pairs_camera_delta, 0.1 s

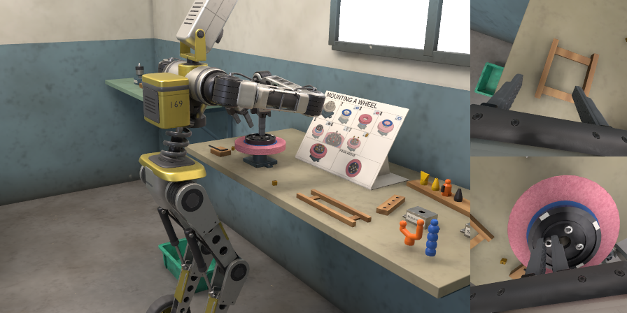R 105 -97 1958, 0 95 30, 16 30 -94, 11. L 41 -152 2215, 40 73 55, 60 24 -76, 82. Base. Camera 619, 0 -95 -30

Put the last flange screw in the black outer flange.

R: position x=+0 y=+0 z=+0 rotation rx=+0.0 ry=+28.1 rz=+8.9 grip=-11 | L: position x=+0 y=+0 z=+0
